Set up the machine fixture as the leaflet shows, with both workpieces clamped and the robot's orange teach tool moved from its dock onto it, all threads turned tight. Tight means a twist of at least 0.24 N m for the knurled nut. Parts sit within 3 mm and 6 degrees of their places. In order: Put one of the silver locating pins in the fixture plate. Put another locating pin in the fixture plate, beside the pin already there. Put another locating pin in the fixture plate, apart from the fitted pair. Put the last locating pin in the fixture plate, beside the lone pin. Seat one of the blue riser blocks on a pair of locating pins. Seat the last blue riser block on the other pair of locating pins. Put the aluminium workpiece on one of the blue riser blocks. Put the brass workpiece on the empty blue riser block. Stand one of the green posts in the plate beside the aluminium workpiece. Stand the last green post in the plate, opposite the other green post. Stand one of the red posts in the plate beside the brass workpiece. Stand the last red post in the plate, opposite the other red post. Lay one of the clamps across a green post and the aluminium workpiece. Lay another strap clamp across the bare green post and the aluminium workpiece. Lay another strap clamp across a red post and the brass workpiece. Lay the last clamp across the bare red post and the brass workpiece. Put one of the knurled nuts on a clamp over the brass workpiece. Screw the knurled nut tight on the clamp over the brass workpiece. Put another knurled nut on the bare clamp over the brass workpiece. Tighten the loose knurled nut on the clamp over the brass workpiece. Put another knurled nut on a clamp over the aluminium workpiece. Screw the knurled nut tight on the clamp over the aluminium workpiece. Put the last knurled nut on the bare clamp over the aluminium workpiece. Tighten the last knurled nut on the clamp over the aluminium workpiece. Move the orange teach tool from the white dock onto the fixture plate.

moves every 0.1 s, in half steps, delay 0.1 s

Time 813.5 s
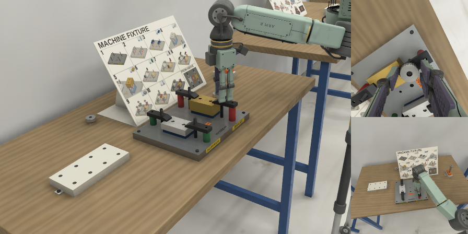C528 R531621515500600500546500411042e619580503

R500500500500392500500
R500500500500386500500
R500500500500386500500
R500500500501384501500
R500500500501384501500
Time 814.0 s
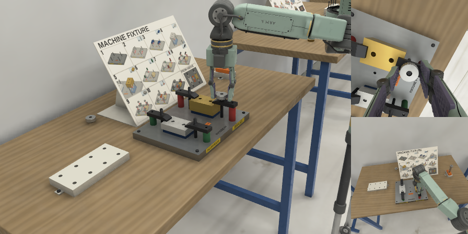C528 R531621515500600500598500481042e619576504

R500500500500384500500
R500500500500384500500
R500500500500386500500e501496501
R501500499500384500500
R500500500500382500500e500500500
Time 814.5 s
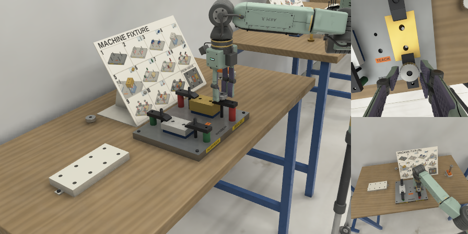C528 R531621515500600500566500575042e620571505

R500500500500384500500e499504499
R500500500501386501500
R500500500500382500500e501496501
R500500500500384500500e499504499
R500500500500386500500
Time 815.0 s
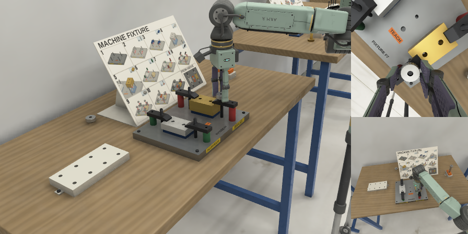C528 R532621515500600500468500595042e621571505

R500500500500386500500e500508497
R500500500500382500500
R500502500500384500500e501496501
R500500500500384500500e500500500
R500498500500384500500e499506499
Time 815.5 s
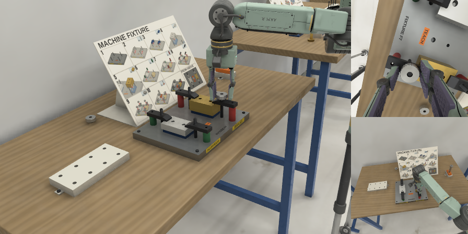C528 R532621515500600500401500511042e621571505

R500500500500382500500
R500500500500392500500e500500500
R500500500500408500500e499510496
R500500500500440500500
hold
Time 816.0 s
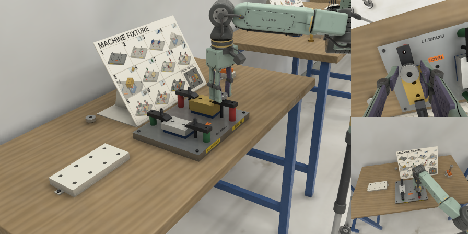C528 R531621515500600500425500434042e620572505

hold
R500500500500500500489
hold
hold
hold
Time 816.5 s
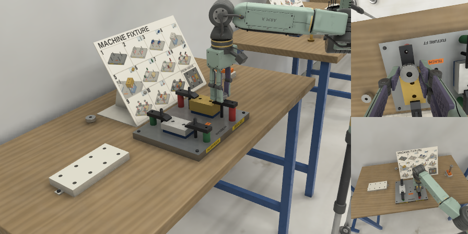C528 R532621515500600500428500430035e620572505

R499500499500504500500
R500500500500528500500
R500500500500562500500
R500500500500592500500
R500500500500606500500
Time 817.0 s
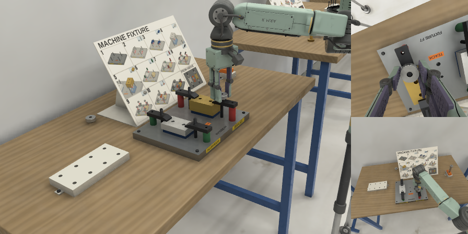C528 R532621515500600500411500454034e620573505

R500500500500614500500
R500500500500618500500
R500500500500616500500
R500500500500616500500
R501500501500616500500e499506499
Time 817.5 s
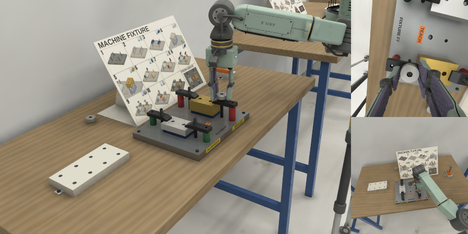C528 R531621515500600500415500552034e619578503

R501500501501616499500e501498501
R503500500501616499500
R503500500499614499500
R503500500499616499500e503498500
R503500500500616500500e501490501
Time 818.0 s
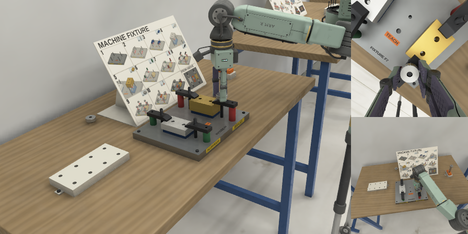C528 R531621516499600500501500600034e619580503

R501500499501616499500
R501500499499616499500
R501500499499616499500e499496501
R503500497500614500500e504488502
R503500497500616500500
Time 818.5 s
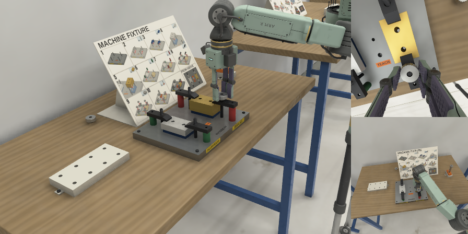C528 R531621516499600500592500540034e619579503

R503500497499616499500
R501500499499616499500e499496501
R501500499499616499500e503488503
R500500497500616500500
R500500497500614500500
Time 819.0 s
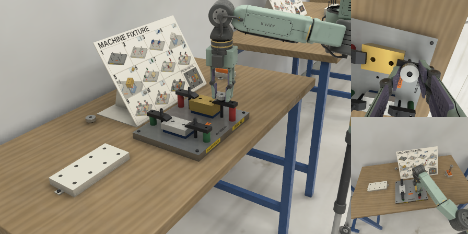C528 R531621516500600500587500450034e619579503

R500500497499606501500
R500500497499592501500
R500500497499562501500
R500500497499528499500
hold
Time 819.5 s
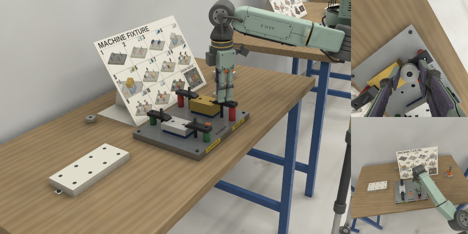C528 R531621516500600500527500404034e618583502

hold
R500500497499498501510
R500500497499498501508
hold
hold
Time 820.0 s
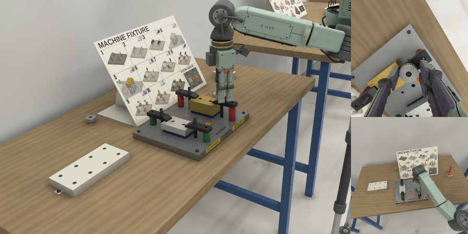C528 R532621515500600500527500404042e618583502

R499500501500498500500
R499500501500472500500
R500500500500438500500
R500500500500408500500
R500500500500394500500
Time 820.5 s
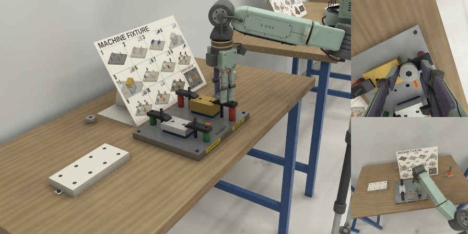C528 R531621515500600500561500421042e618581503

R500500500500386500500
R500500500500386500500
R500500500501384501500e507476504
R501500499501384501500
R501498499500384500500
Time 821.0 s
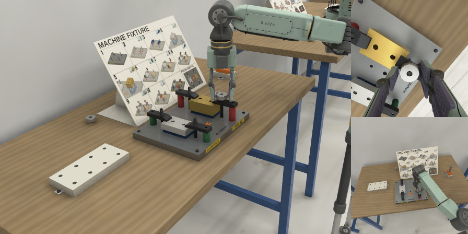C528 R531621515500600500600500502042e619577504

R500500500500384500500
R499500501500384500500
R501500499500386500500
R500498500500384500500e504496502
R500500500500384500500
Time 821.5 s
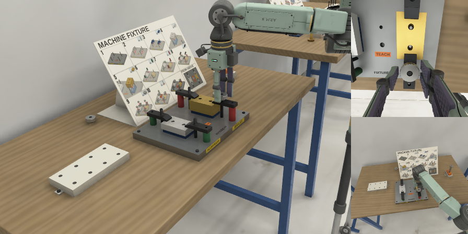C528 R531621515500600500549500587042e620571505

R500500500500384500500e501502499
R500500500500386500500e500508497
R500500500500386500500
R500500500500382500500e501498501
R500498500499384501500e500504497
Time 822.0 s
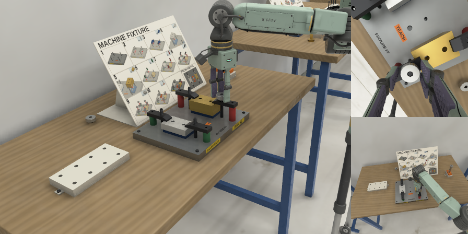C528 R531621515500600500449500586042e620571505

R500500500500384500500
R500502500500386500500e499504499
R500502500500386500500e499506499
R500500500500384500500
R500498500500384500500e500500500
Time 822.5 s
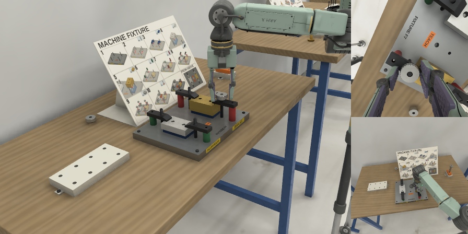C528 R531621515500600500400500501042e620572505

R500500500500392500500e500508497
R500502500500406500500
R500500500500438500500
hold
R500500500500496500500
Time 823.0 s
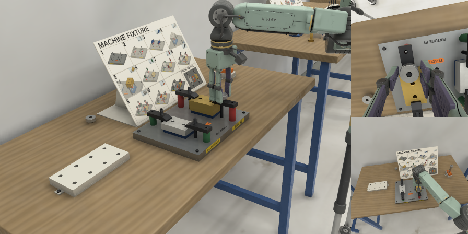C528 R531621515500600500428500430042e621571505

R500500500500500500488
R500500500
hold
hold
R500500500500502500500
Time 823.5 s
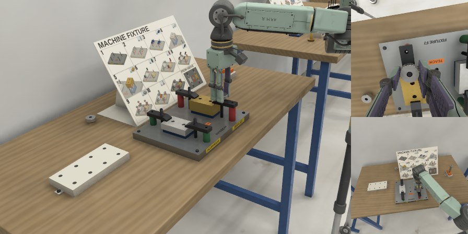C528 R532621515500600500428500430034e621571505

R500500500500528500500
R500500500500562500500
R500500500500592500500
R500500500500606500500
R500500500500614500500
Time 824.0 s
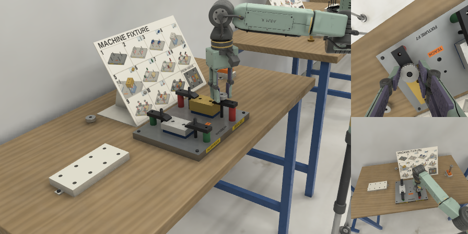C528 R531621515500600500404500472034e620573505

R500500500500616500500
R500500500500618500500
R500500500500616500500
R503500500500614500500
R503500500500618500500
